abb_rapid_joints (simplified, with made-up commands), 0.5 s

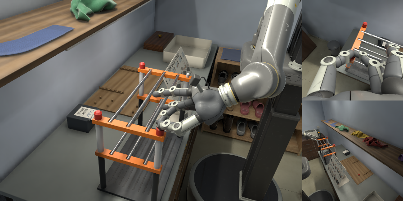R joints -81 48 2 78 126 -65 34, 376 702 378, 81 19 -56, 30 -95 10, 0, tips 0 -7 174, 30 101 173, 0 8 178, -30 101 174. Torso joints 913. Base. Camera 262 1267 820, 22 -81 -54, -95 -30 5
MoveAbsJ [-80.9,47.5,1.6,78.3,126.0,-65.2,34.0], v10, fine, tool0;
g_MoveTo 0.0;
Set_thumb [0.0,-7.4,173.5];
Set_index [30.3,101.4,173.5];
Set_middle [0.0,7.7,177.6];
Set_ring [-30.3,101.0,173.9];
Set_torso [912.5];
Set_base [0.0,0.0,0.0];

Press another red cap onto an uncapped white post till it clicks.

MoveAbsJ [-80.7,47.0,1.9,78.2,126.6,-65.6,33.3], v20, fine, tool0;
Set_thumb [0.0,27.0,150.2];
Set_index [30.3,95.9,176.2];
Set_middle [0.0,-46.7,132.1];
Set_ring [-30.3,94.3,175.8];
Set_base [-0.1,0.0,0.0];
